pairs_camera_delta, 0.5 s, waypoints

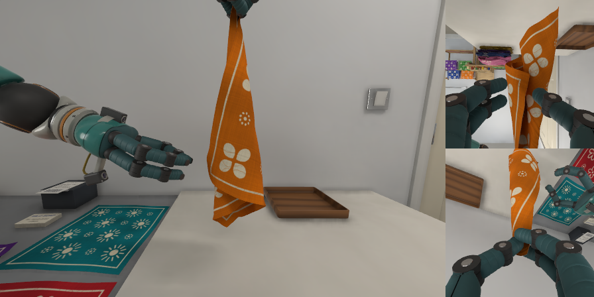R 25 -207 230, -13 80 58, -91 14 -40, 0, tips 0 -4 143, 12 2 144, -12 7 146. L -70 22 258, 93 35 7, -1 -17 99, 30, tips 0 24 146, 12 -23 147, -12 -23 147. Base. Head 0 8. Camera 1083, 0 -99 -14

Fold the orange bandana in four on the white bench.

R: position x=+0 y=+0 z=+0 thumb thumb_x=+0 thumb_y=+9 thumb_z=-5 index index_x=+0 index_y=-6 index_z=-2 middle middle_x=+0 middle_y=-12 middle_z=-5 | L: position x=+7 y=+3 z=+3 rotation rx=-0.3 ry=+0.1 rz=-0.1 grip=+1 thumb thumb_x=+0 thumb_y=+0 thumb_z=+0 index index_x=+0 index_y=-1 index_z=+0 middle middle_x=+0 middle_y=+0 middle_z=+0 | base forward=+0 left=+0 turn_left=+0.0
